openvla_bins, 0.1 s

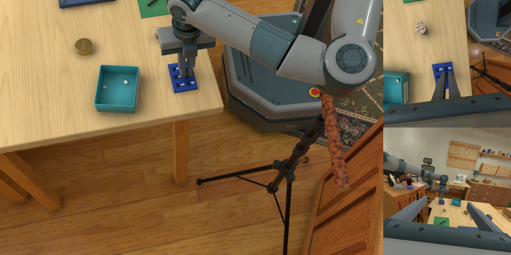R -124 -671 987, 16 96 -24, -99 13 -11, 128. L -15 -149 1049, -3 43 90, 98 -18 12, 8. Camera 898, 3 -44 -90

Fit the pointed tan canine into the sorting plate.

128 128 128 128 128 128 255 128 128 128 128 128 128 42
